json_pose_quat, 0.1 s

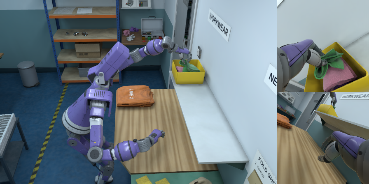R 464 -273 953, 37 44 -82, 52 63 57, 28, tips 15 25 125, 21 69 125, 4 68 125, -13 69 122. L 709 150 1310, 31 0 -95, -95 0 -31, 1, tips 19 -37 125, 22 -55 127, 9 -52 126, -12 -78 122. Base. Camera 262 -1467 2141, 4 83 -56, 100 -5 1
{"right": {"position": [0.464, -0.273, 0.953], "rotation": [0.102, 0.324, 0.897, 0.282], "gripper": 0.028, "thumb": [0.015, 0.025, 0.125], "index": [0.021, 0.069, 0.125], "middle": [0.004, 0.068, 0.125], "ring": [-0.013, 0.069, 0.122]}, "left": {"position": [0.709, 0.150, 1.310], "rotation": [0.110, -0.697, 0.700, -0.110], "gripper": 0.001, "thumb": [0.019, -0.037, 0.125], "index": [0.022, -0.055, 0.127], "middle": [0.009, -0.052, 0.126], "ring": [-0.012, -0.078, 0.122]}, "base": [0.000, 0.000, 0.000]}

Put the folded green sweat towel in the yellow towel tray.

{"right": {"position": [0.464, -0.273, 0.952], "thumb": [0.015, 0.025, 0.124], "middle": [0.004, 0.069, 0.125]}, "left": {"position": [0.704, 0.150, 1.302], "rotation": [0.099, -0.699, 0.701, -0.099], "gripper": 0.000, "thumb": [0.021, -0.078, 0.102], "index": [0.019, -0.026, 0.113], "middle": [0.005, -0.039, 0.119]}}
